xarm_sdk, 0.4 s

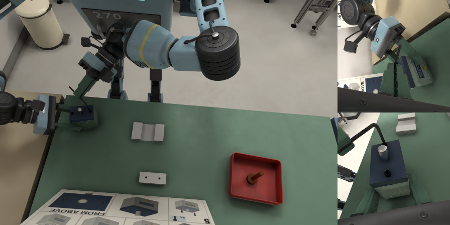R 451 -107 31, -19 80 -57, 97 24 0, 48. L 401 -89 113, 69 -56 -46, -33 32 -89, 3. Base. Camera 768 176 740, -46 1 -89, -7 100 5
right.set_servo_cartesian([451.1, -106.5, 31.3, 179.8, -55.0, 103.7])
right.set_gripper_position(370)
left.set_servo_cartesian([400.8, -88.9, 112.6, -117.2, 2.3, -130.2])
left.set_gripper_position(25)
base.move(0.0, 0.0, 0.0)

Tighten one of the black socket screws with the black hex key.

right.set_servo_cartesian([451.1, -106.6, 27.2, 179.5, -55.0, 103.9])
right.set_gripper_position(293)
left.set_servo_cartesian([402.1, -90.6, 111.8, -117.7, 1.9, -127.4])
left.set_gripper_position(0)
